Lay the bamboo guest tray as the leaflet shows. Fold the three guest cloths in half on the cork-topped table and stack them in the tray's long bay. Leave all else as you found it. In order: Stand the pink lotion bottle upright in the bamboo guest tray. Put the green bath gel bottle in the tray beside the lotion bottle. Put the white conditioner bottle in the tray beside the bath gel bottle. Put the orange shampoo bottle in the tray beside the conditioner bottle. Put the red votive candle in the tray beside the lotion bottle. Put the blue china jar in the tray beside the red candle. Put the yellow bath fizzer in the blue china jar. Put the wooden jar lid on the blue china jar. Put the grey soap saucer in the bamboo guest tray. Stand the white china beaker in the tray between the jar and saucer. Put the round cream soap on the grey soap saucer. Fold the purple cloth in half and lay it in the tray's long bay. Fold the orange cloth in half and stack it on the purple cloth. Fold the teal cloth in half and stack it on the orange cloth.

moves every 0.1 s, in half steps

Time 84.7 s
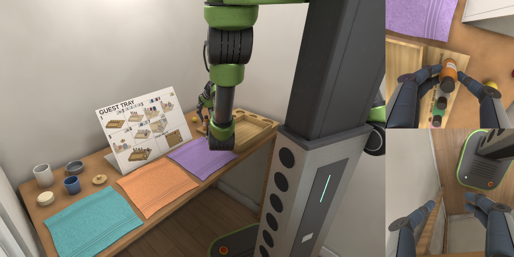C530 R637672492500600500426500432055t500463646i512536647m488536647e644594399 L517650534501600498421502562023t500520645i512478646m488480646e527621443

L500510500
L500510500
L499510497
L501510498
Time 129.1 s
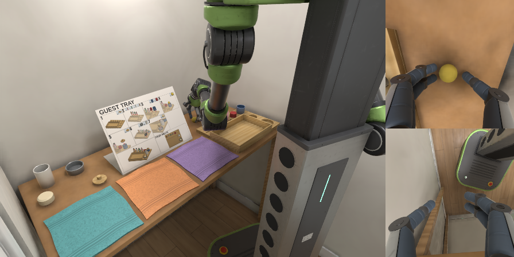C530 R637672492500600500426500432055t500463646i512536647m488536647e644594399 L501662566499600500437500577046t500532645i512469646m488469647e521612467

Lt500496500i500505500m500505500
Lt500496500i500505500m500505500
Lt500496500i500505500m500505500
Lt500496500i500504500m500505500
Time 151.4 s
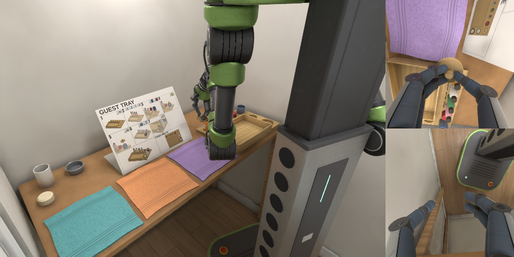C530 R637672492500600500426500432055t500463646i512536647m488536647e644594399 L512630515499600500426500567008t500514645i512488647m488490646e526623430

L598496574501522498500
L597498576501522498500
L595498579501522498500
L592498583501520498500
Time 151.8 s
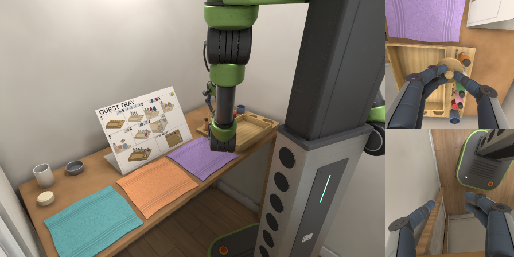C530 R637672492500600500426500432055t500463646i512536647m488536647e644594399 L528630527500600500435500576008t500514645i512488647m488490646e528621441

L590498583500520500500
L588498587500520500500
L584498589501518498500
L580498591501518498500
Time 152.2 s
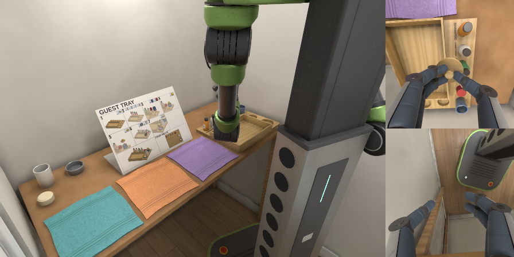C530 R637672492500600500426500432055t500463646i512536647m488536647e644594399 L542630542500600499443500582008t500514645i512488647m488490646e534617454

L578498595503516499500
L574500597503516499500
L573500599503516499500
L571500598501514498500
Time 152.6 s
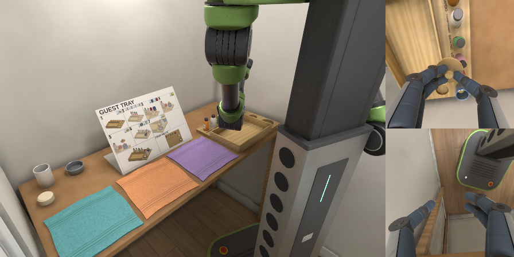C530 R637672492500600500426500432055t500463646i512536647m488536647e644594399 L555630558500600500451500587008t500514645i512488647m488490646e539611466

L570498597501514498500
L565498594501514498500
L561498589503514499500
L557500582503512499500
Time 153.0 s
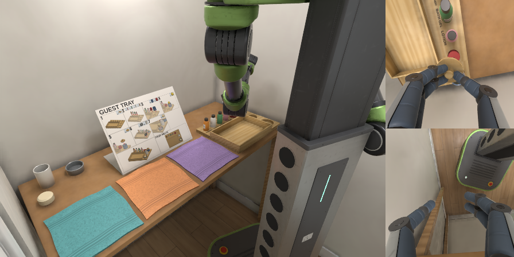C530 R637672492500600500426500432055t500463646i512536647m488536647e644594399 L566630574500600499458500591008t500514645i512488647m488490646e545601479

L553506575503510499500
L545516565501508498500
L536526552501508498500
L525536539
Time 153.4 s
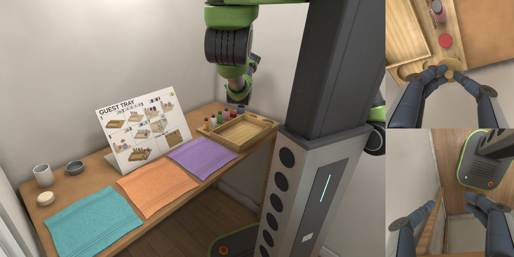C530 R637672492500600500426500432055t500463646i512536647m488536647e644594399 L573633585500600499463501593008t500514645i512488647m488490646e550592488

L517540529
L510540518502502501500
L505538510
L501532506
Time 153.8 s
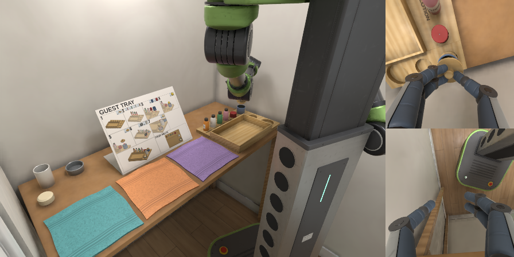C530 R637672492500600500426500432055t500463646i512536647m488536647e644594399 L575640588500600499464500593008t500514645i512488647m488490646e551588491

L501524503
L499514502
hold
hold
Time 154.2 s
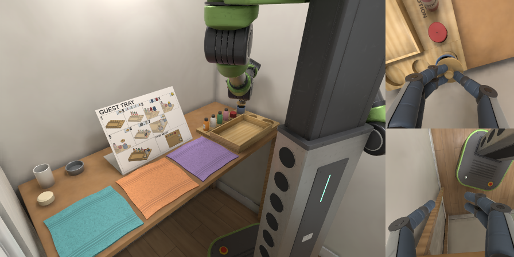C530 R637672492500600500426500432055t500463646i512536647m488536647e644594399 L575643589500600500464500593008t500514645i512488647m488490646e552587492

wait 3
L498498496
L496498495
hold
hold
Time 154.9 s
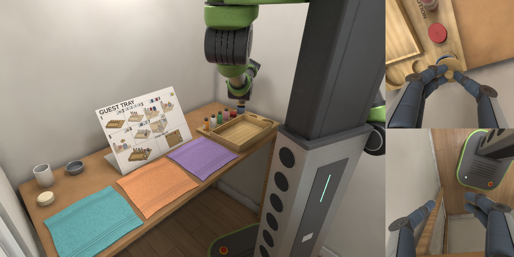C530 R637672492500600500426500432055t500463646i512536647m488536647e644594399 L575642589500600500464500593008t500514645i512488647m488490646e551588491

hold
Li500509496m500504499
hold
hold
L500498493
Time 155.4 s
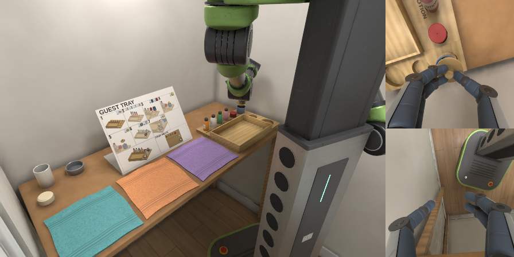C530 R637672492500600500426500432055t500463646i512536647m488536647e644594399 L575643589500600500464500593008t500514645i512488646m488490646e551588491

L502498489
L503500488
L502500492
L501504494
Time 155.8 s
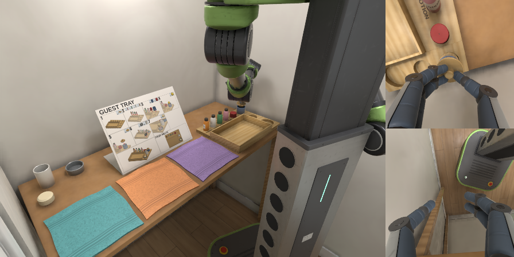C530 R637672492500600500426500432055t500463646i512536647m488536647e644594399 L575643587500600500464500593008t500514645i512488646m488490646e551589490

L499506497
L499508497
L499508497
L499508497
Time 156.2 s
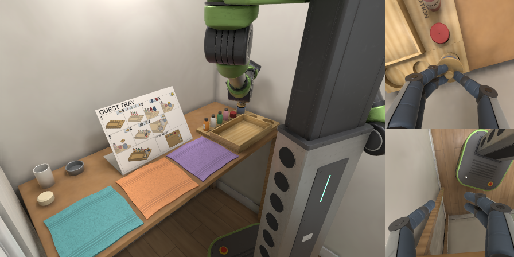C530 R637672492500600500426500433055t500463646i512536647m488536647e644594399 L575644587500600500464500593008t500514645i512488646m488490646e551589490

L499510497
L499510497
L499510497
L499510497
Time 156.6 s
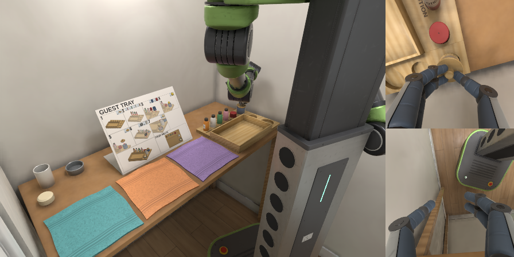C530 R637672492500600500426500432055t500463646i512536647m488536647e644594399 L575646587500600500464500593008t500514645i512489646m488491646e551589490

L499510497
L499498497
hold
hold
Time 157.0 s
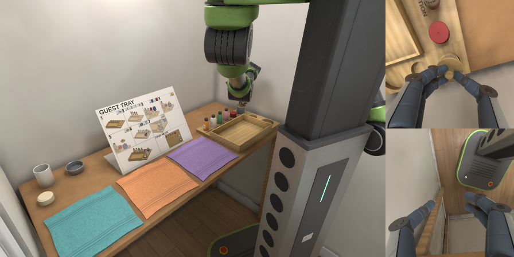C530 R637672492500600500426500433055t500463646i512536647m488536647e644594399 L575646587500600500464500593008t500514644i512489646m488491646e552589490

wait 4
L499500497
L499502497
L499504497
L499506497
hold
hold
hold
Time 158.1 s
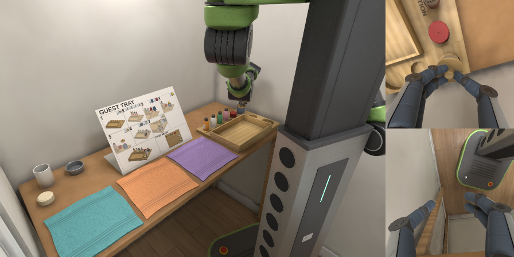C530 R637672492500600500426500432055t500463646i512536647m488536647e644594399 L575647588500600500464500593007t500514644i512489646m488491646e552589490

hold
hold
Li500507498m500505498
L498506496
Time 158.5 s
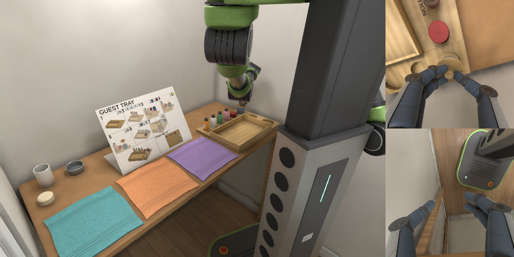C530 R637672492500600500426500432055t500463646i512536647m488536647e644594399 L575647588500600500464500593008t500514644i512488646m488491646e552589490

hold
hold
L499504497
hold
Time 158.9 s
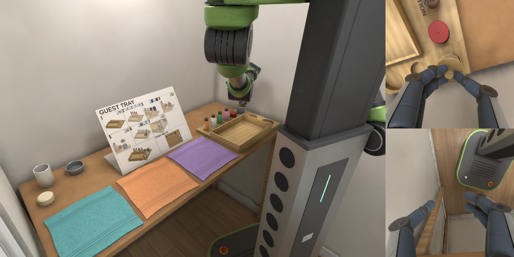C530 R637672492500600500426500432055t500463646i512536647m488536647e644594399 L575647588500600500464500593008t500514644i512488646m488491646e552589490

hold
L499504497
L499508497
L499510497
hold
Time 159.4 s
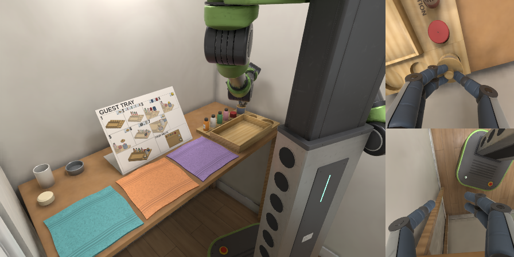C530 R637672492500600500426500432055t500463646i512536647m488536647e644594399 L575648588500600500464500593007t500514644i512488646m488491646e552589490

L500510496
hold
L499512494
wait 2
L499512497
L499514497
hold
